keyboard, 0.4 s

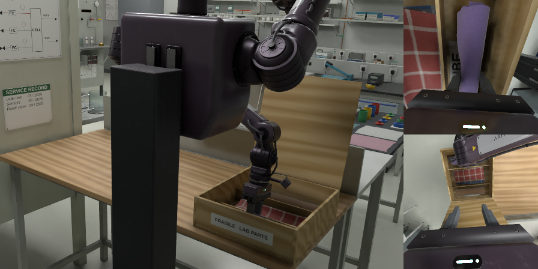R 299 185 1411, -2 100 -3, -82 -1 58, 52. L 189 632 1238, -10 98 -14, -57 -17 -80, 41. Base. Camera 1544, 1 28 96, 100 -4 0

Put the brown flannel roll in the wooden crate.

L> d4 f11 w5 x4
